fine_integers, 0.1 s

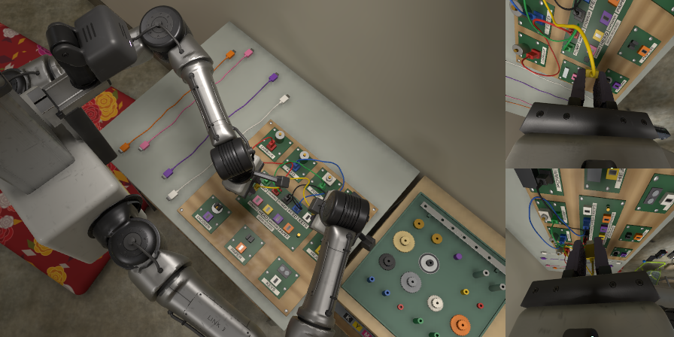R 402 -428 182, 4 22 -97, -93 -35 -12, 17. L 329 -254 171, 18 -15 -97, -93 -34 -12, 17. Base. Camera 106 -503 1185, 24 25 -94, 75 -66 1
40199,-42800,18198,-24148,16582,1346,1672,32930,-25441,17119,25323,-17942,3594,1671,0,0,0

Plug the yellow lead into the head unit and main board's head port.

39059,-47245,14826,-22666,17248,2238,0,33899,-27700,13638,23535,-18858,4779,0,5,-1,-3
